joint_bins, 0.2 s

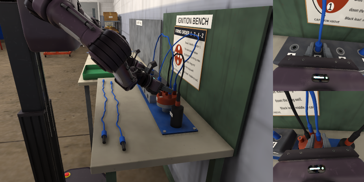R joints 57 43 -110 105 36 -50 -111, 558 -91 150, 88 16 -44, 17 -99 -1, 26. L joints 48 66 -100 105 33 -36 -106, 562 286 141, 90 0 -43, 0 -100 1, 32. Torso joints 885. Base. Camera 250 -921 487, 16 92 -37, 99 -17 0

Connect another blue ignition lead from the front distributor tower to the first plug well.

129 133 123 139 135 124 119 61 126 135 126 138 134 127 122 73 128 128 128 128
